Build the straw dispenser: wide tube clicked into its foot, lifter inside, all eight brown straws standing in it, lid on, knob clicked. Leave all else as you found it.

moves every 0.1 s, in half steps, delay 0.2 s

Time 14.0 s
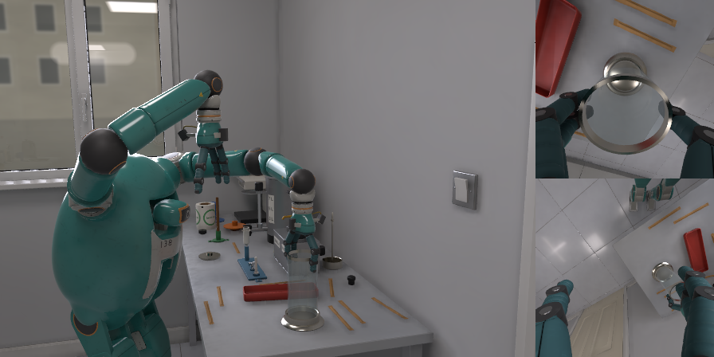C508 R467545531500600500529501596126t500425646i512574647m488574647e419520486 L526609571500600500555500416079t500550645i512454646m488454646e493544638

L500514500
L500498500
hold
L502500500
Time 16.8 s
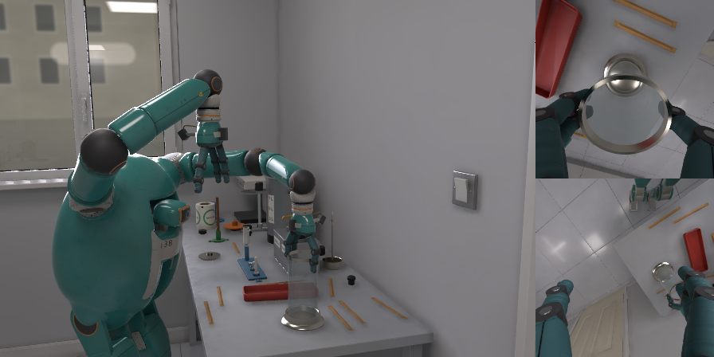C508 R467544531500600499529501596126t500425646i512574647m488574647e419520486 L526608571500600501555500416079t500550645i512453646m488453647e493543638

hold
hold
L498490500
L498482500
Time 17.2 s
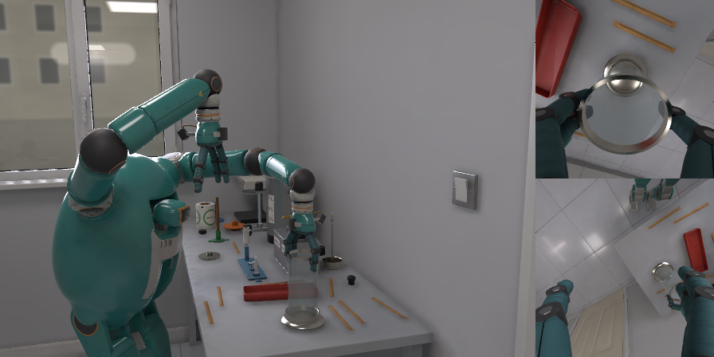C508 R467544531500600499529501596126t500425646i512574647m488574647e418520486 L526608571500600500555500416079t500550645i512453646m488453647e493543638

L494476508
L489478518
L479484535
L470496549
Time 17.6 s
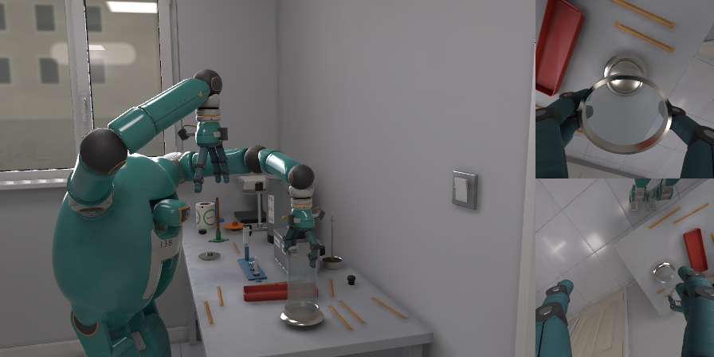C508 R467544531500600500529501596126t500425646i512574647m488574647e418520486 L525604573501600500555500416079t500550645i512453646m488453647e493540640

L466512559500500502500t500471496i500525497
L464520557
L473516543
L483510525
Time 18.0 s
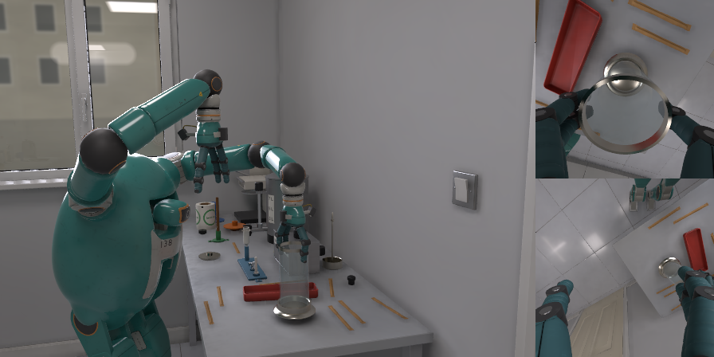C508 R467544531500600500529501596126t500425646i512574647m488574647e418520486 L519606583501600500555500416079t500550645i512453646m488453647e496539651

L492504512
hold
hold
hold
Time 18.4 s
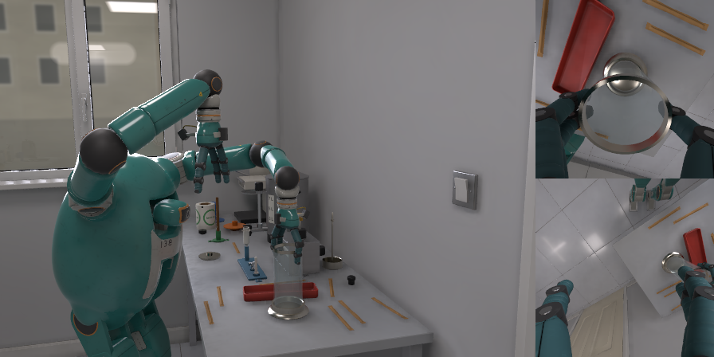C508 R467544531500600500529501596126t500425646i512574647m488574647e418520486 L516608588500600500555500416079t500550645i512453646m488453647e497539659

L498496498
L498500496
L498504496
L500506498
L500506500
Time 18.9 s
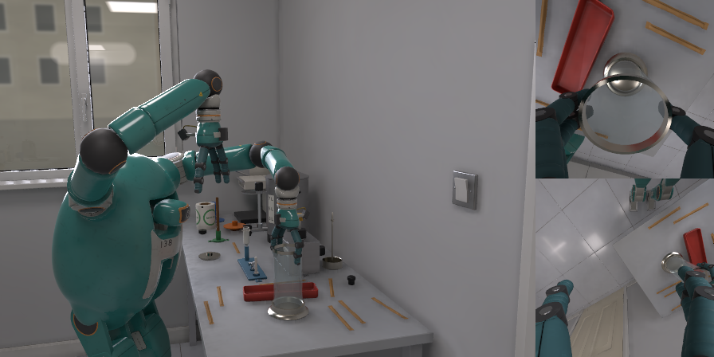C508 R467544531500600499529501596126t500425646i512574647m488574647e419520486 L516609587500600500555500416079t500550645i512453646m488453647e497539658

R500500500 L500496500
hold
hold
L500496502
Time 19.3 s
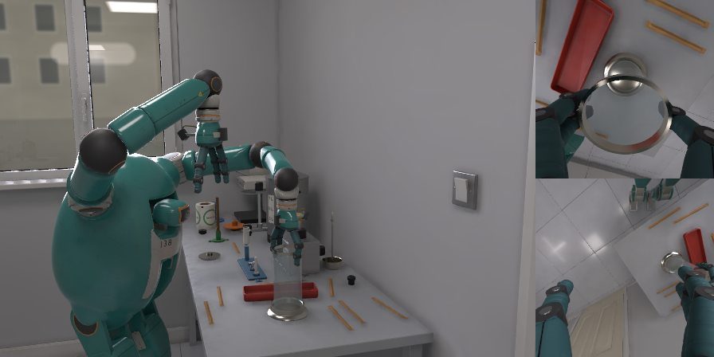C508 R467544531500600500529501596126t500425646i512574647m488574647e418520486 L516609587500600500555500416079t500550645i512453646m488453647e497540658

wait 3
L500500500t500478498i500519498m500519498
Lt500492500i500506500m500506500
Lt500501500i500499500m500499500
L502500502t500502500i500498500m500498500
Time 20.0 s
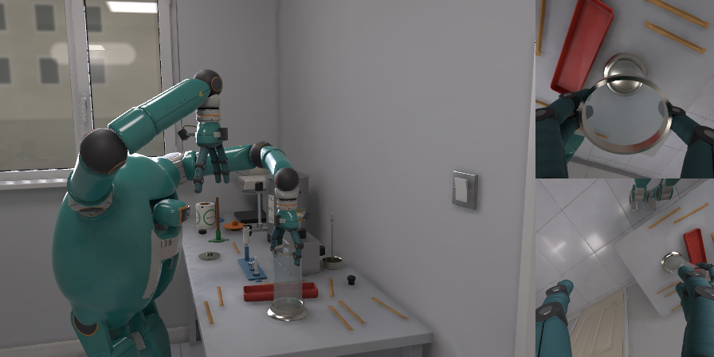C508 R467544531500600500529501596126t500425646i512574647m488574647e418520486 L516609587500600500555500416081t500551645i512453646m488453647e497540658

Lt500503500i500497500m500497500
Lt500504500i500496500m500496500
Lt500508500i500492500m500491500
Lt500505500m500493500
hold
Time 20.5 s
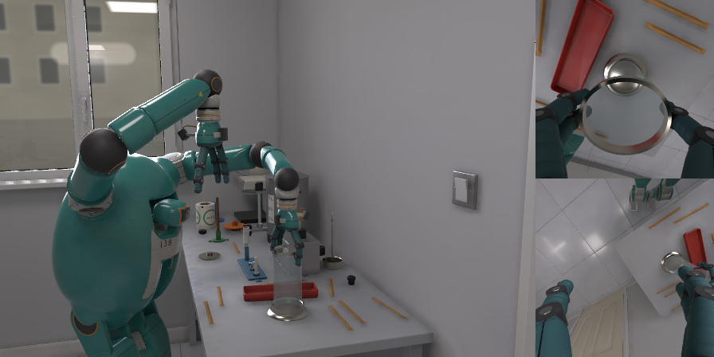C508 R467544531500600500529501596126t500425646i512574647m488574647e419520486 L516609587500600500555500416087t500554645i512450646m488450647e497540658

Lm500499500
hold
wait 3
L500492500
L500480500
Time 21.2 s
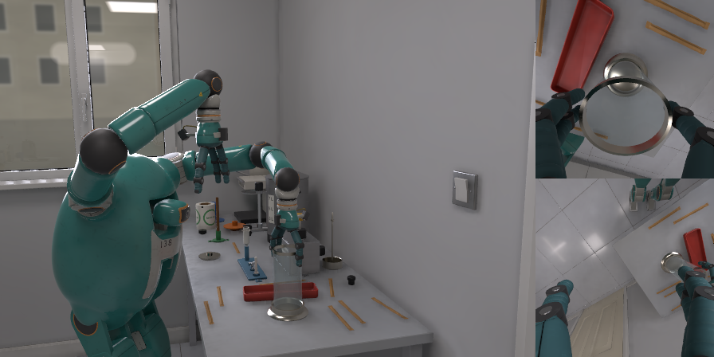C508 R467544531500600500529501596126t500425646i512574647m488574647e419520486 L516609587500600500555500416098t500558645i512443647m488443647e497540658

L500464500
L500452500
L502444502
L508438506500498500500t500495500i500505500m500504500
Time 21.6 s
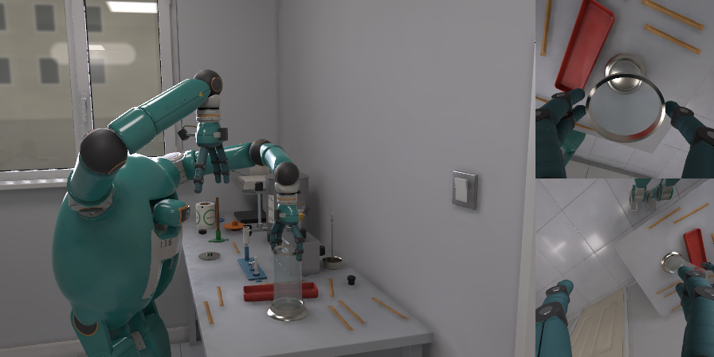C508 R467544531500600500529501596126t500425646i512574647m488574647e419520486 L516602587500600500555500416098t500558645i512443646m488443647e496536659

L523446519500494500500t500487500i500512500m500512500
L539460533500490500500i500512500m500512500
L557478550500486500500i500512500m500512500
L570488564498482500500t500496500i500512500m500512500
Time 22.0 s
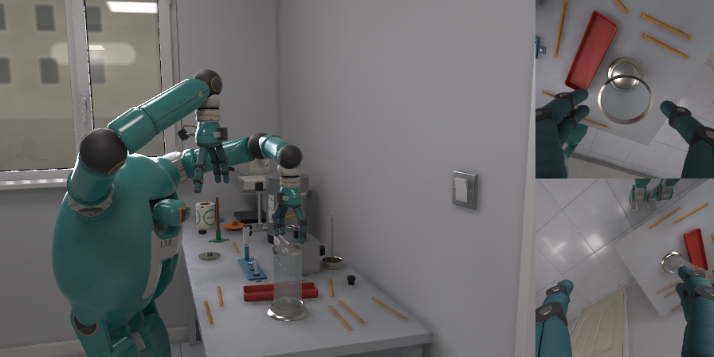C508 R467544531500600500529501596126t500425646i512574647m488574647e419520486 L519592590500600500557500418084t500551645i512450646m488449647e495532660

L572496574498482502500t500497500i500512500m500512500
L570496578500482500500t500495500i500512500m500512500
L568498582500480500500t500493500i500512500m500512500
L561500584500480500500t500488500i500512500m500512500
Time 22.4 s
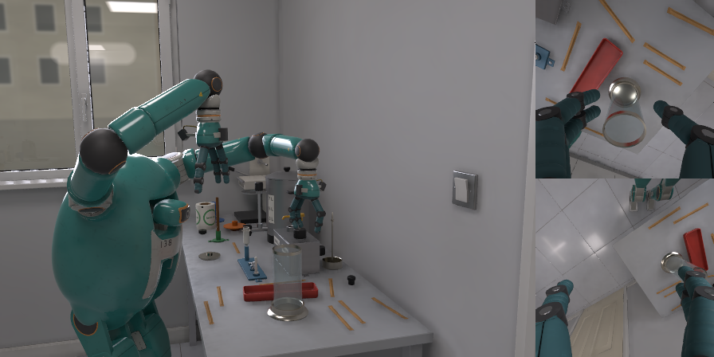C508 R467544531500600500529501596126t500425646i512574647m488574647e419520486 L534589604499600499567500426064t500545645i512463647m488463647e496532668

L557500588500482500500t500488500i500512500m500512500
L555498594500482498500t500488500i500511500m500511500
L549500596500480498500t500488500i500505500m500505500
L545498595502480500500t500488500i500505500m500505500
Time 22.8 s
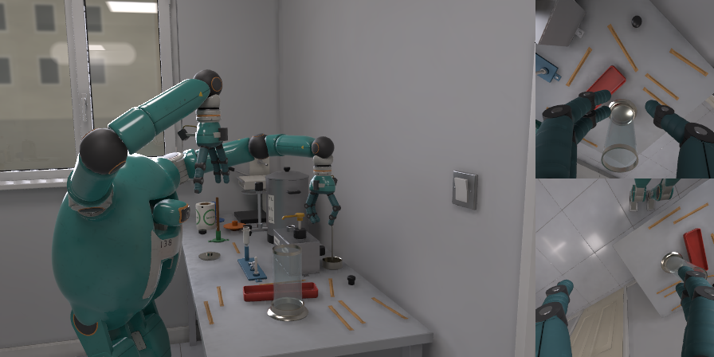C508 R467544531500600500529501596126t500425646i512574647m488574647e418520486 L547589623499600498577500436039t500533645i512477647m488477647e495533676

L539498597502482500500t500498499m500503499
L533500599502482500500t500492497i500510497m500510497
L529500601500482500500t500498500i500501500m500501500e489496536
L525498601500482500500t500490498i500506498m500506498
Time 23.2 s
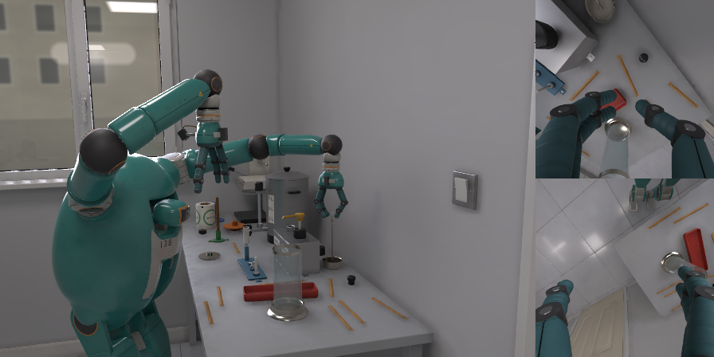C508 R467544531500600500529501596126t500425646i512574647m488574647e418520486 L556589645500600499585500448023t500523645i512482647m488482646e494535684

L521498603502482498500t500501502i500496502m500496502
L515500605502484500500t500498500i500501500m500501500
L511500602502484500500t500502502i500496501m500496501
L507502598502484500500
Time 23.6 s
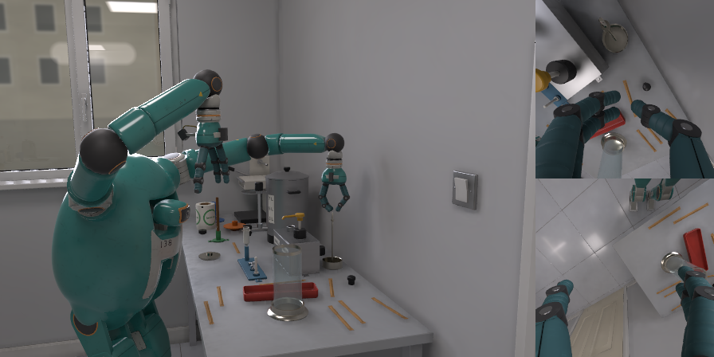C508 R467544531500600500529501596126t500425646i512574647m488574647e419520486 L561589670500600499592500461016t500518645i512485646m488485646e491535694

L504506580502486500500
L502510562502490500500
L501512538502494500500
R500500500 L501510518500496498500
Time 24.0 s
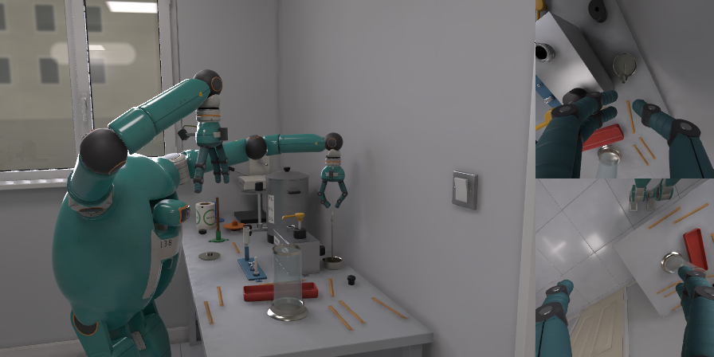C508 R467544531500600500529501596126t500425646i512574647m488574647e419520486 L562589686499600500595501470018t500518646i512483646m488483646e489536698

L500506504
L500502502500500500500
hold
hold
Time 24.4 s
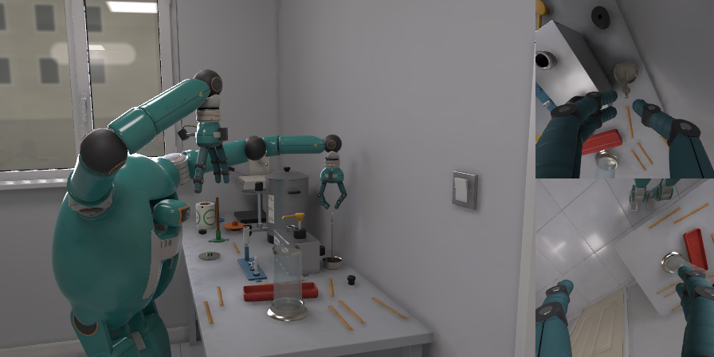C508 R467544531500600500529501596126t500425646i512574647m488574647e419520486 L562591690500600500596500472018t500518646i512483646m488483646e489537700

L504504498
L506506496
L510514494
L512524494
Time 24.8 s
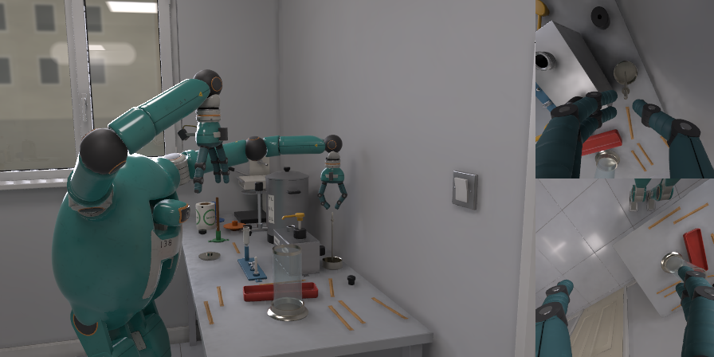C508 R467544531500600499529501596126t500425646i512574647m488574647e419520486 L563592690500600500596500472018t500518646i512483646m488483646e489538699

L510538496
L504544498
L500548500
L500546502t500495500i500504500m500503500
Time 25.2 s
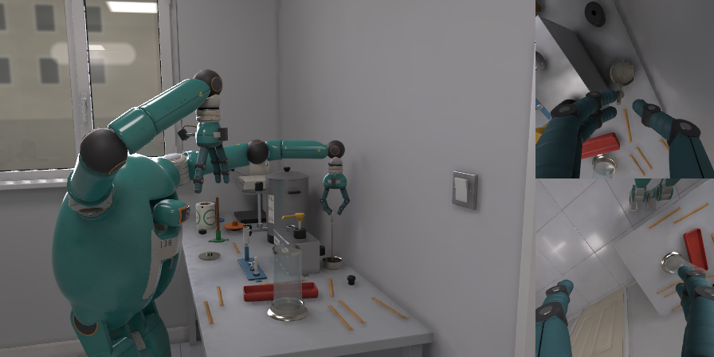C508 R467544531500600500529501596126t500425646i512574647m488574647e419520486 L565599689500600500596501472018t500518646i512483646m488483646e491541697

L500538500i500505500m500504500
L500526500t500494500
L500512500t500494500i500505500m500504500
Lt500495500i500505500m500504500
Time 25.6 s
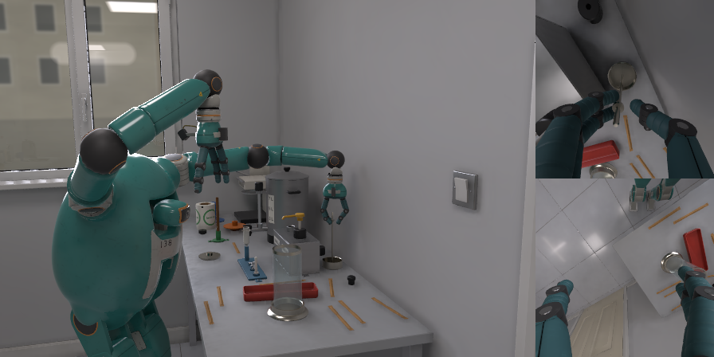C508 R467544531500600500529501596126t500425646i512574647m488574647e419520486 L565608689500600500596500472010t500514646i512487647m488486646e491545698

Lt500494500i500505500m500504500
Lt500495500i500505500m500504500
Li500505500m500504500
Li500504500m500504500
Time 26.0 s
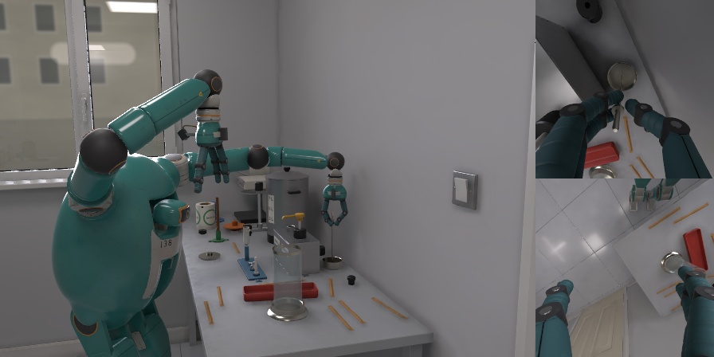C508 R467544531500600500529501596126t500425646i512574647m488574647e419520486 L565608689500600500596500472000t500507646i512492647m488490646e491545698

Lm500505500
Lt500498499m500501500
Lt500497499i500502499
hold
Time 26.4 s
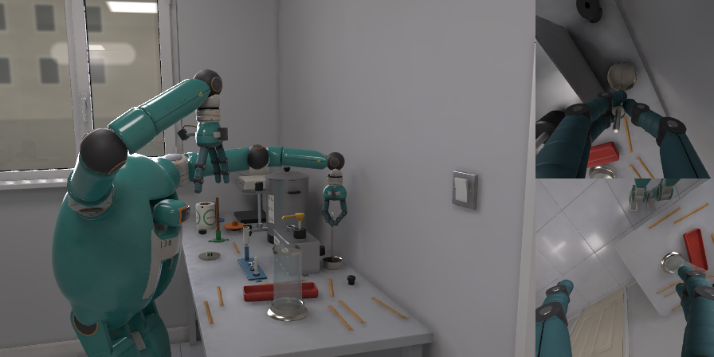C508 R467544531500600500529501596126t500425646i512574647m488574647e419520486 L565608689500600500596500472000t500506646i512495647m488494647e491545698

Li500502499m500500499
hold
hold
Lm500501500
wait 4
R504506506500502500500t500504500i500496500m500496500
R510514512500506500500t500512500i500488500m500488500e504492506
R515524522498510500500e504484510 L500496500
R521530533498514498500t500510499i500489499m500489499e510482514 L500492500
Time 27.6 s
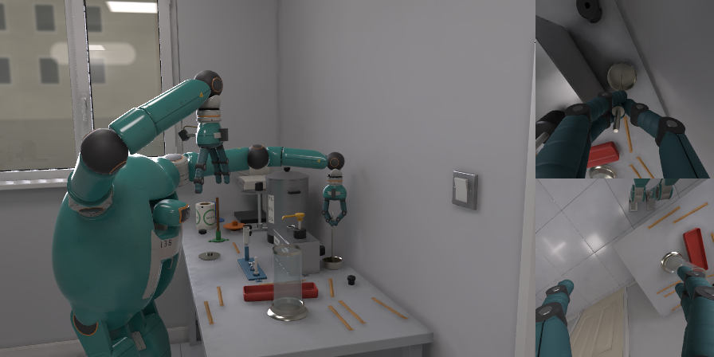C508 R468546532499600499531501595122t500429646i512569647m488569647e419520487 L565608689500600500596500472000t500505645i512495647m488493646e491545698

R527540541498518496500t500507499i500490499m500490499e521488519 L500486500t500497499
R531548547498520496500t500506500i500489500m500489500e531500519 L500480500
R530550551498520498500t500506500i500488500m500488500e539504523 L502466500
R532556553500522498500t500506500i500487498m500487498e543506527 L500456500500498500500
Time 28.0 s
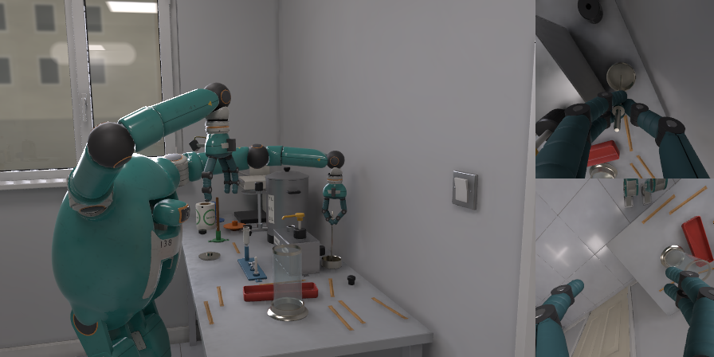C508 R473554541501600497542502591097t500441645i512555646m488555646e423517490 L565605689500600500596500472000t500504645i512495647m488493646e491544697

R528558555500522496500t500507500i500488494m500488494 L500448500500496500500
R524558555498522494500t500508500i500487488m500487488 L500436498500496500500
R520562557498522496500t500509500i500487486m500487486 L498428496500494500500
R518562557500522496500t500509496i500489489m500489489 L496422492500492500500
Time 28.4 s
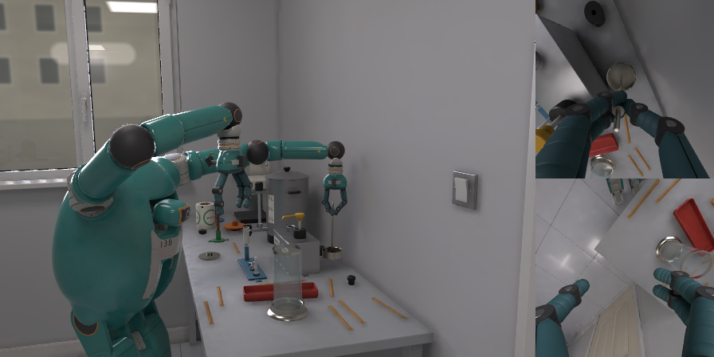C508 R479565551503600496555502584077t500447645i512541643m488541643e430518495 L565596689500600500597500474000t500504646i512495647m488493646e491541697

R514562556500520496500t500510492i500490494m500490494 L494418486500492500500
R508562554500520496500t500510489i500490498m500490498 L493420478502492502500
R504564554500520496500t500512487i500493500m500493500 L489426468502490502500
R500566554502520494500t500510491i500495500m500495500 L485436456500488500500
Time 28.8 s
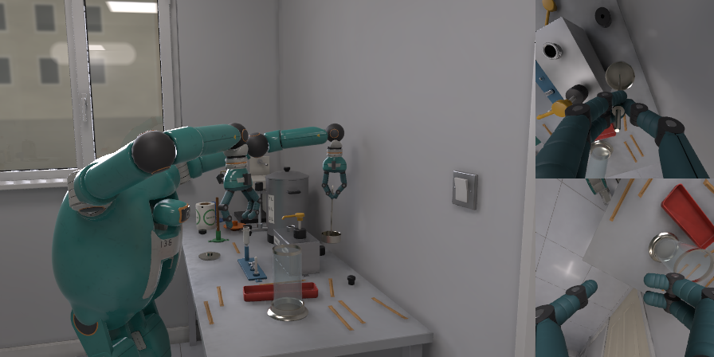C508 R483580565505600494569501572048t500461639i512526630m488526630e442523504 L564577686500600500598500480000t500504646i512495647m488493646e491532692

R496566554502518494500t500508494i500495500m500495500 L480446443500488500500
R492564554502518496500t500506498 L474454433500488500500
R486564552502518498500t500506500 L470464421500488500500
R483566547504518498500t500508500i500499500m500499500 L469474413500488500500
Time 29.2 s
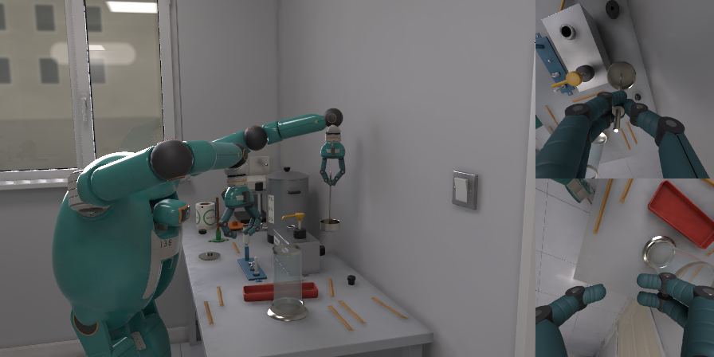C508 R482593575507600494578498563032t500471629i512520630m488520630e448527509 L560565676500600500599500488000t500504646i512495647m488493646e490527690

R479566547504518498500t500506499i500497499m500497499 L467480407500488502500e494480484
R475566547504516498500t500503500i500500501m500500501 L463482401500488502500e499480476
R471566543504516498500t500502499i500497499m500497499 L463484401500488500500e501482472
R465568541504516500500t500508496i500494497m500494497 L463486399498488500500
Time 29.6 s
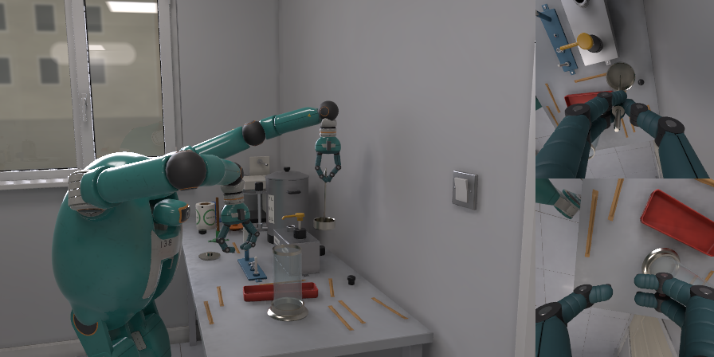C508 R478609587508600495586496551021t500479629i512517630m488517630e456536519 L553560654500600501600500498000t500504646i512495647m488493646e489521687

R461566537504516502500t500501500i500501500m500501500 L463486397498488500500
R457566531504516502500 L463486399500488500500
R455564527504514502500t500497503 L463486401500488500500
R451566525504514504500 L463486399498488502500
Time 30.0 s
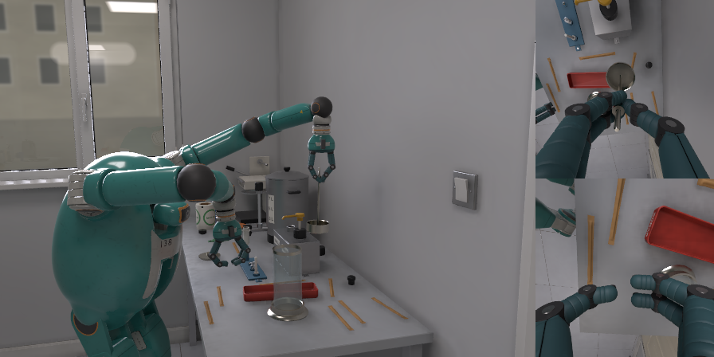C508 R469623595507600497592495540017t500482628i512516630m488516630e460545525 L545557632500600501600500507000t500504645i512495647m488493646e489518678

R451564521504514506500 L465486403498490502500
R453562517504514506500 L467486407500490500500
R458558513502512504500 L467488413500490500500
R462554511502508504500 L470490421500490500500
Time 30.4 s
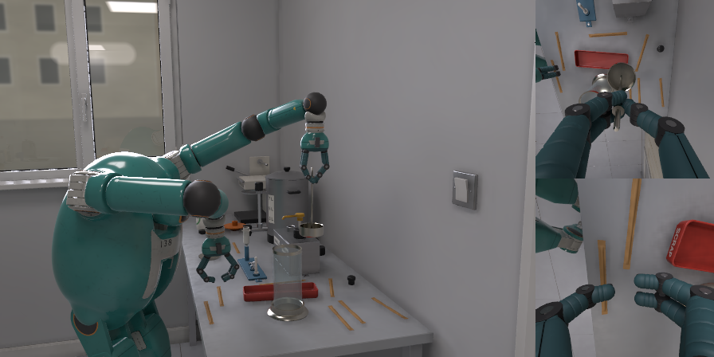C508 R460636599503600499595497531021t500480630i512518630m488518630e461554529 L538554614500600500599500514000t500504645i512495647m488493646e490516668

R472546507502506504500 L476490433500492500500
R480538503502506502500 L480492443500494500500
R490526502 L485494458498494500500
R496516502 L489494468
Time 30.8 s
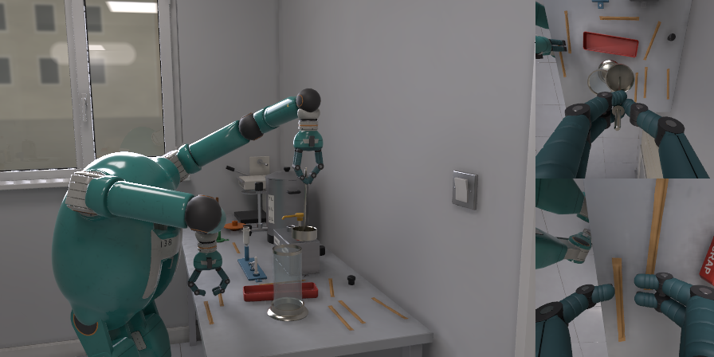C508 R453647601500600500597500525021t500480630i512518630m488518630e461564531 L532552597499600501598500521000t500504645i512494647m488493646e488515655

R500508502 L493496480500498500500
L494498488
L496500494
L498498496
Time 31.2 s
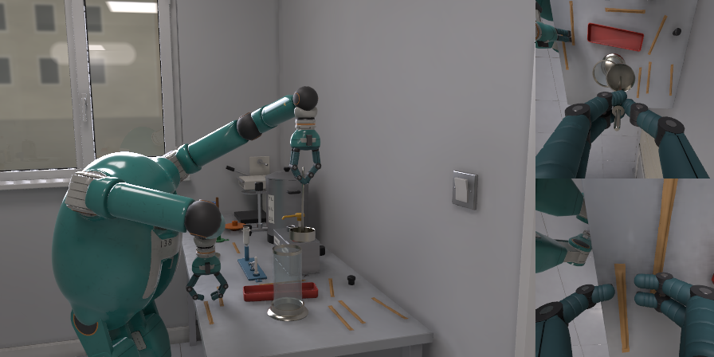C508 R452650602500600500597500524021t500480630i512518630m488518630e461567532 L529551591500600500597500524000t500504645i512494647m488493646e487514648

hold
hold
hold
L498500500
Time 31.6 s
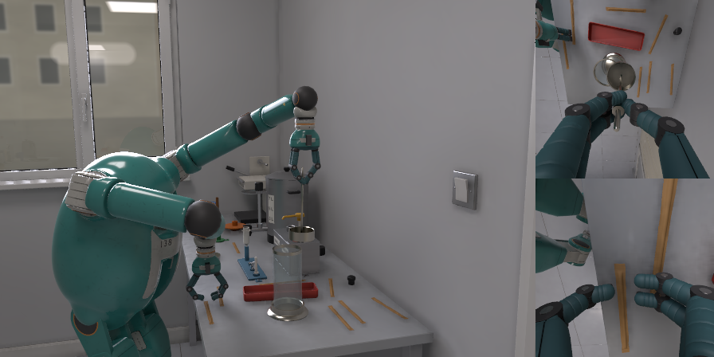C508 R452650602500600500597500524021t500480630i512518630m488518630e461567532 L529551590500600500597500524000t500504645i512494647m488493646e487514647

L494500500
L486500498
L480498495
L476500493
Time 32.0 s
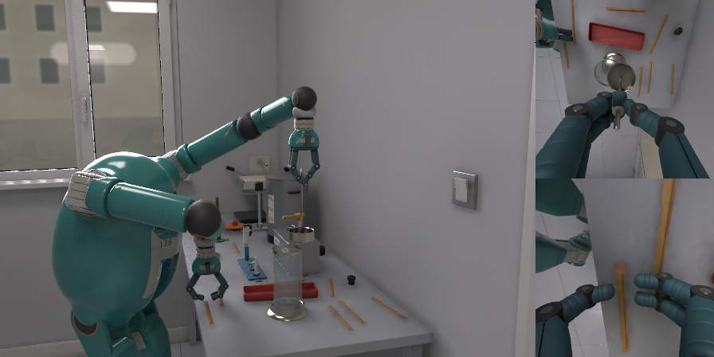C508 R452650602500600500597500524021t500480630i512518630m488518630e461567532 L528551590500600500597500524000t500504645i512494647m488493646e487514648

L474502493
L474506493
L476508493
L478510493
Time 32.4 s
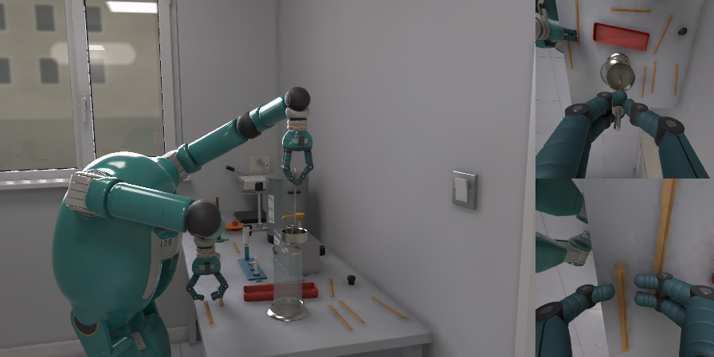C508 R452650602500600500597500524021t500480630i512518630m488518630e461567532 L522551588500600500597500524000t500504645i512494647m488493646e487513651

L482514495e500494508
L488518498
L494520498
L498518500
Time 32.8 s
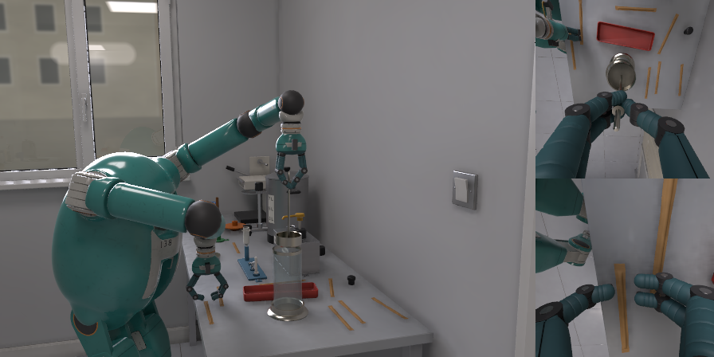C508 R451650602500600500597500524021t500480630i512518630m488518630e461567532 L519555587500600500597500524000t500504645i512494647m488493646e487512653

L500520500
L500518500
L500516500
L500512500
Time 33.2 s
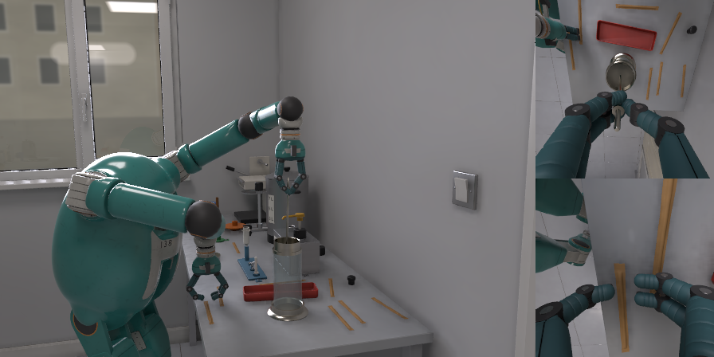C508 R452650602500600500597500524021t500480630i512518630m488518630e461567532 L518559587500600500597500524000t500504645i512494647m488493646e488514654

L500510500
L500506500
hold
L500500500
